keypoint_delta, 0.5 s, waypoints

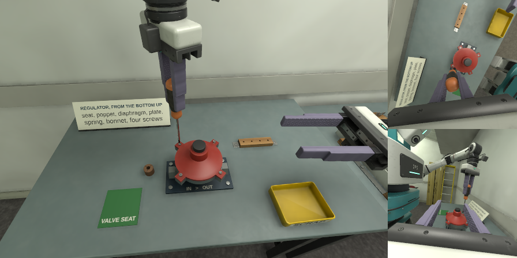R 201 249 224, -100 0 0, 0 0 100, 71. L -43 237 320, 0 100 0, 57 1 -82, 29. Base. Head 0 46. Camera 489, 0 72 70, 100 0 0

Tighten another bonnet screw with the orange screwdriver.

R500501500500499500500499500 L499500499493499542509499454 B500500500 E499500
